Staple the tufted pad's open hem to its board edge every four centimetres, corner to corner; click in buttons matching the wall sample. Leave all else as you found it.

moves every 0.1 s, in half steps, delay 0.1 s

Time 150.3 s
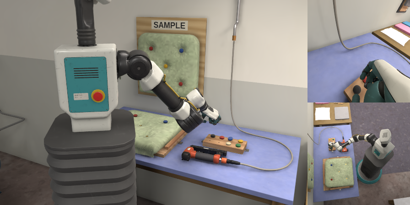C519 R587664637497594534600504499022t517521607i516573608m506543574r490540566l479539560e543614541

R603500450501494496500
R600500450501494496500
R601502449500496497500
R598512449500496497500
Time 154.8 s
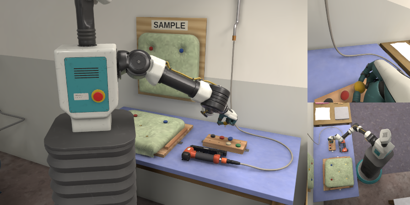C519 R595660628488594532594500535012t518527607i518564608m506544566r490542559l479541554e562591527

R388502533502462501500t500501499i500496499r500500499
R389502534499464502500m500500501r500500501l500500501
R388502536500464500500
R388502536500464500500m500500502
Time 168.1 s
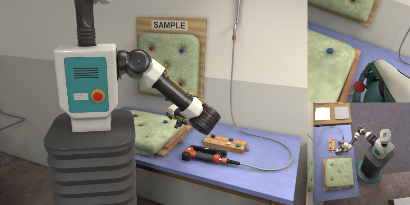C519 R533663626471594517549500587012t518527606i518564607m506544568r490541560l479540554e549609517

R408504496500460500500
R409504494500460500500
R409502494500460500500
R412502494500462500500
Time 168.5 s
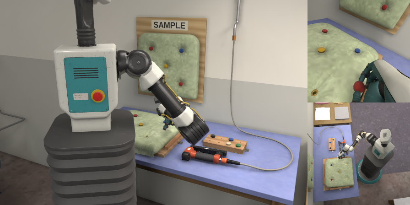C519 R514664624467594508524500597012t518527606i518564607m506544568r490541560l479540554e538620516

R415502496500462500500
R430502497500468500500
R450500497499478502500
R471500498499488502500
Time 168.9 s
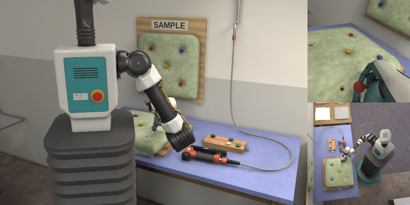C519 R500665623466594501502500600012t518527606i518564607m506544568r490541560l479540554e527627519

hold
R497498500
hold
hold
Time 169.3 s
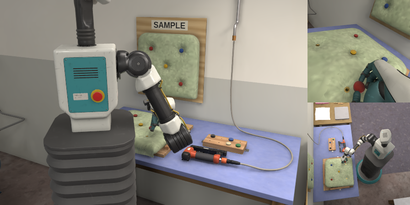C519 R499665623465594500500500600012t518527606i518564607m506544568r490541560l479540554e526628519

hold
hold
hold
R498500503
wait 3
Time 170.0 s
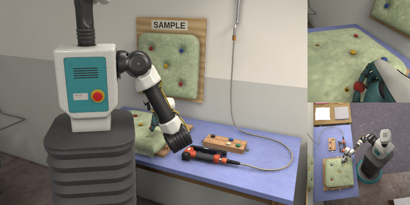C519 R499665623465594500500500600012t518527606i518564607m506544568r490541560l479540554e526628519

R486500499
R473504500
R464512501
R467522500
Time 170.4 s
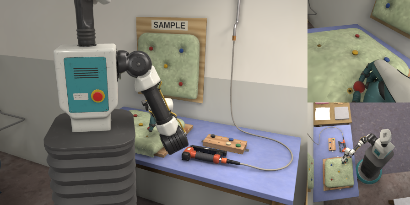C519 R495667623465594500500500600012t518527606i518564607m506544568r490541560l479540554e519631519

R480528500
R492532501
R499528502
R500524500
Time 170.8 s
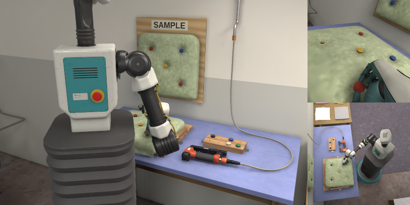C519 R493673623465594500500500600012t518527606i518564607m506544568r490541560l479540554e513633519

R498512499
hold
R497498500
hold
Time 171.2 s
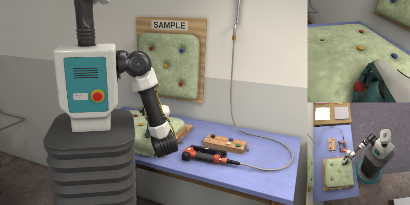C519 R493675623465594500500500600012t518527606i518564607m506544568r490541560l479540554e512633519

hold
Ri500499500
Rt499500500i500499500
Rt500498500i500502500
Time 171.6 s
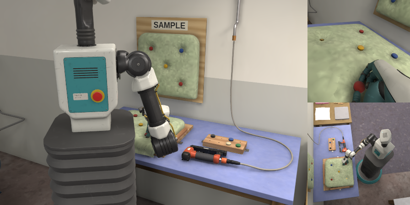C519 R493675623465594500500500600012t518527606i518565608m506544568r490541560l479540554e512634519

Rt500495500i500504499
Rt499492500i499508499m500500502r500500501l500500501
Rt499492500i499508500m500499504r500500502l500500502
Rt499494500i499505500m500499505l500500503
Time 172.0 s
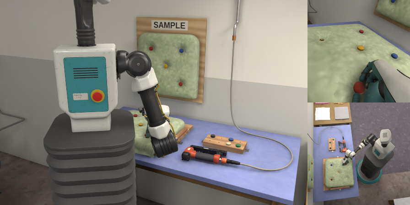C519 R493675623465594500500500600022t517520606i517572607m506544570r490541561l479540555e512634519

Rt500496500r500500502
R498494499m500500502r500500502
R498484499m500500501r500500502l500500502
R497476490496498499500t500501500r500500502
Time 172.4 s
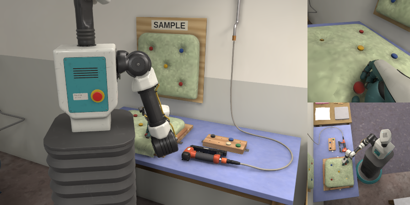C519 R493674623465594500500500600026t517517606i517573607m506543573r490541564l478540558e513633519

R498472476490496500500t500503500m500500501
R497482468486496499500r500499501l501499501
R497498470487496500500r500499501
R496512482492496501500t500501500
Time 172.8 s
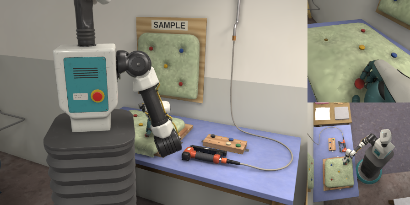C519 R493671617466594492497508600024t517520606i517573607m506543574r490541565l479539560e516632517

R498518493496498499500t500501500
R497520500
R498524499i500500502
R498524496
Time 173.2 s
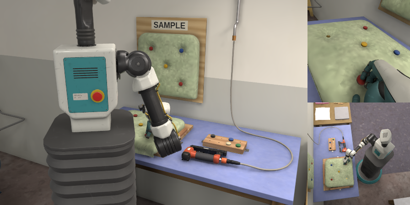C519 R492673617466594491496508600021t517521606i517571604m506543574r490540566l479539560e515632517

Ri499503505
R498522493
Ri498504506
Ri498505507
R498520493i498506507
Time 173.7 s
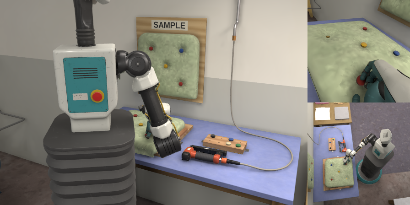C519 R493673617466594493497506600021t517521606i517570605m506543574r490540566l479539560e515632517

R498510493i498507507
R500496493i498508507
R506466495494504501500i498508506
R518438499496508499500
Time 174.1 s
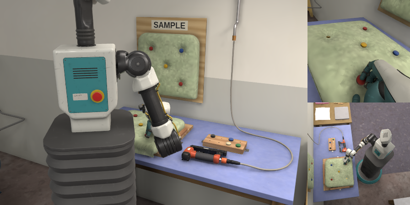C519 R493670616466594491497509600024t517521606i516576612m506543574r490540566l479539560e518631517

R545436504498520499500i500501499
R572458504498530499500i501496496
R588482506501538498500i501495496
R591494506503538500500i501497497
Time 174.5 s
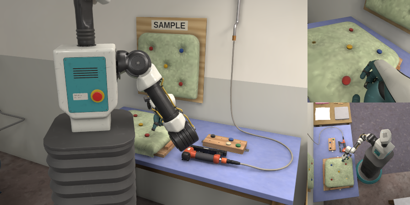C519 R506661617466594497516509598023t517521606i516574609m506543574r490540566l479539560e536621516

R591500506501538498500
R591502506501540498500
R590502507502540497500
R590502507502540497500
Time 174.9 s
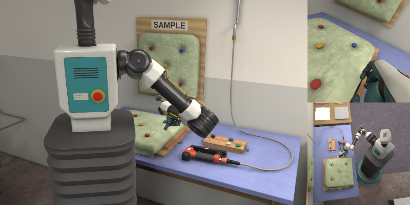C519 R526662619467594508542507590022t517521606i517573608m506543574r490540566l479539560e552605515

R590500507502540497500
R591502509501540498500
R590502507501540498500
R590502507502540497500
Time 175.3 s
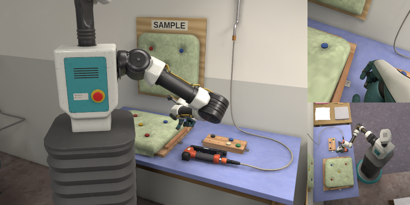C519 R545662620472594517565506575022t517521606i517573608m506543574r490540566l479539560e560593518

R591500506502540497500
R591500506502538497500
R591500506501538498500
R588502506501540498500
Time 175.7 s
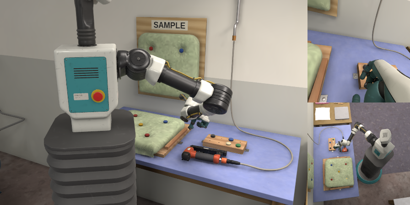C519 R564663622479594525583504555022t517521606i517573608m506543574r490540566l479539560e563587521

R590500507502540497500
R588500506502540497500
R588500506501538496500
R588502506500538497500
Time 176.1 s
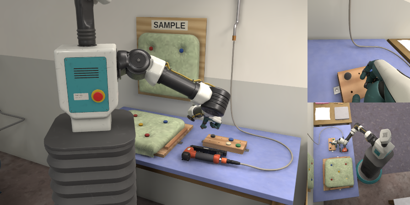C519 R583664623488594531595502530022t517521606i517573608m506543574r490540566l479539560e561593523

R588502506501540498500
R587502508502540497500
R588512509502538497500
R581528509501536496500
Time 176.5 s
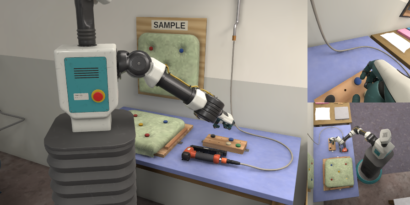C519 R602665625498594534600501503022t517521606i517573608m506543574r490540566l479539560e555603531

R552556504500524497500
R523578502500512497500
R503572500
R497552500
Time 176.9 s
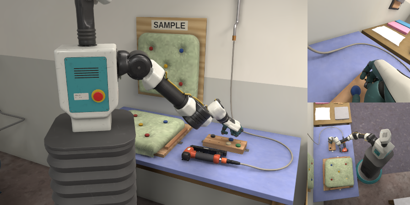C519 R610679626502594534600501491022t517521606i517573608m506543574r490540566l479539560e544613543

R496532499501500498500
R496522499
R496512499
R498502499
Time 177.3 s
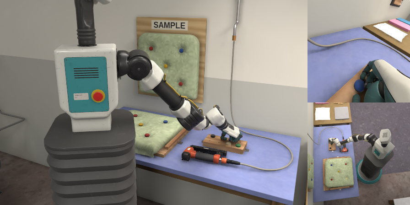C519 R610685626503594534600500491022t517521606i517573607m506543574r490540566l479539560e540615546

Rt500499500i500499500
Rt500501500i500497500m500500499r500500499l500500499
Rt500503500i501496499m500500497r500500497l500500497
hold
Rt500504499i501496499m500500497r500500497
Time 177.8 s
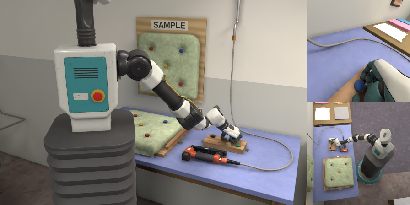C519 R610685626503594534600500491020t517521606i517570607m506543572r490540564l479539558e540615547

Rt500504500i500497500m500500497r500500497l501501497
Rm500500497
Rt500503500i500498500m500500497r500500497
Rt500503500i500497500m500500497r500501497l500500498
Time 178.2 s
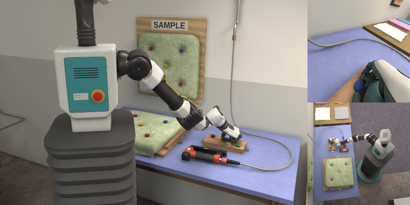C519 R610685626503594534600500491016t517525606i517567607m506543569r490540561l479540555e540615547

Rm500500497l500501498
Rt500503500i501497500
Ri501496499m500501498r499501499l500501499
R496496499t500503500
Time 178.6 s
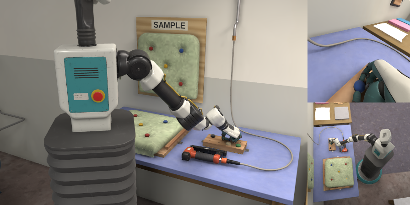C519 R610685626503594534600500491013t518527606i518566607m506543566r490541558l479541553e540615546

Ri500496499r500501499
hold
hold
hold
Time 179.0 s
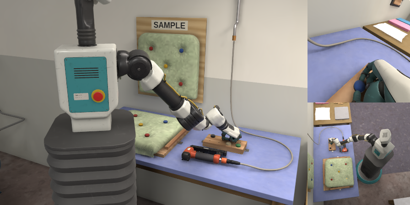C519 R610685626503594534600500491012t518528606i517566607m506544565r490542557l478541552e540615546

hold
R498486499
R498474499
R497460500
R498450499t500501500i500498500m500500501r500500501l500500501
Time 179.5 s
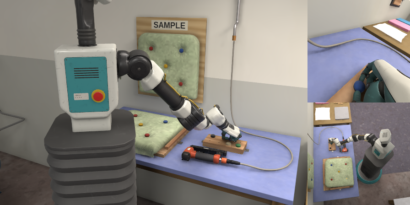C519 R610682626503594534600500491012t517528606i518565607m506544565r490542557l478541552e543614544

R498432499m500500502r500500502
R496414499500498500500t500501499l500499502
R478410503500490500500m500500502r500500502
R458420506500478500500
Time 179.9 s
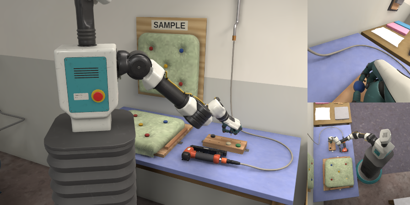C519 R610668626503594534600500492012t517528606i517566608m506544566r490542559l478541554e552606536

R438448509500468500500
R428476513499464502500t500503499i501496498
R424494515499462502500m500500499r500500499l501500499
R422498517500460500500
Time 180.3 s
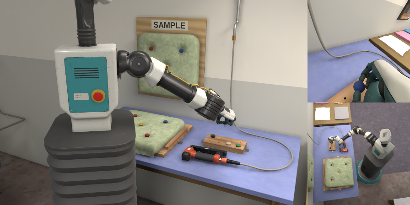C519 R597660628495594534599500514012t518528606i518565608m506544567r490542560l478540554e559597529

R424500515500460500500t500502500
R425500513500462500500i500497499
R426500515500462500500m500500501r500500501l500500501
R424500515500460500500
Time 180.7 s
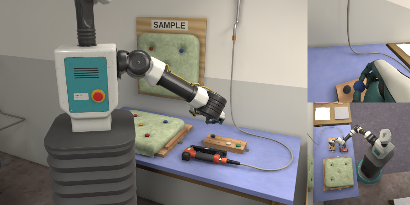C519 R581660631487594531591499540012t517528606i518565607m506544566r490542559l479540553e559597526

R424500515499460502500
R424500515499462502500
R425498516502462501500
R422500517502460501500
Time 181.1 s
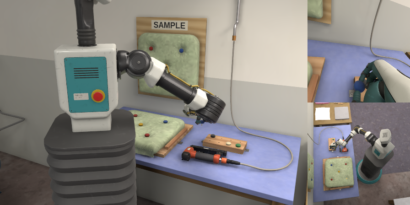C519 R566661634478594526577500564012t517528607i517565608m506544567r490542560l479540554e556600525

R422500517500460500500
R422500517500462500500
R422498517500462500500
R424500515500460500500
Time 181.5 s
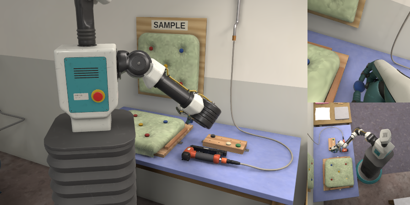C519 R550661637472594520557500582012t517528607i517565608m506544567r490542560l479540554e551607526

R424500515500460500500
R422500517500460500500
R422500517500462500500
R422500517500462500500
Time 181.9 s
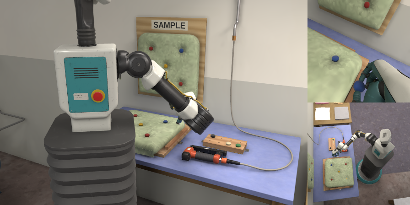C519 R535662640468594511532500595012t517528607i517565608m506544567r490542560l479540554e544615531

R422500517500460500500
R422500517500460500500
R424500515500462500500
R424500515500462500500
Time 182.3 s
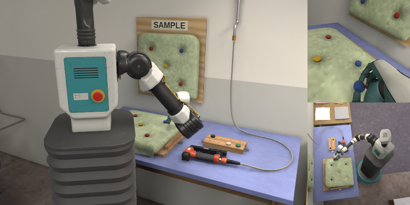C519 R519663643466594502505500600012t517528607i517565608m506544567r490542560l479540554e535622538

R421500515500460500500
R421500515500460500500
R421498515500462500500
R424498515500462500500
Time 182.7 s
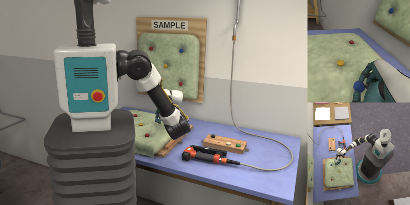C519 R503663646467594493477500597012t517528607i517565608m506544567r490542560l479540554e522627548

R424500515500462500500
R421500515500460500500
R421500515500462500500
R421498515500462500500
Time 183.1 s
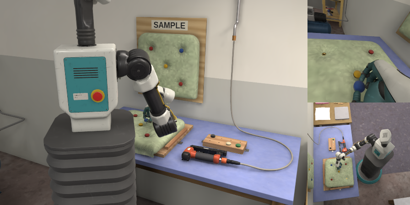C519 R488664649470594484452500588012t517528607i517565608m506544567r490542560l479540554e509628559

R422500514500462500500
R422498514501460498500
R422500514501462498500
R420498513500462500500
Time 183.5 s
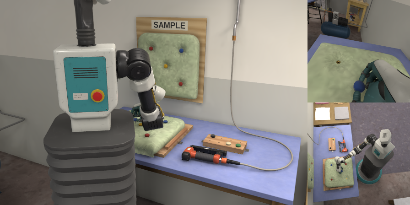C519 R472664652476594476430500571012t517528607i517565608m506544567r490542560l479540554e495625570

R420500513500462500500
R422498514500462500500
R423498512500462500500
R429498511500466500500
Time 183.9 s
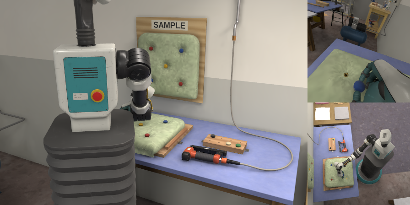C519 R457665655483594470413500550012t517528607i517565608m506544567r490542560l479540554e483617582

R446498509501474498500
R464498505501484498500t500503498
Ri500497500
R494496498502498501500t500502499
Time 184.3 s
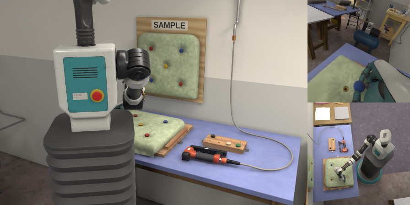C519 R447665657489594468406500534011t517528606i517565608m506544567r490542560l479540554e477609588

hold
R500496497500500500500
hold
R498498493
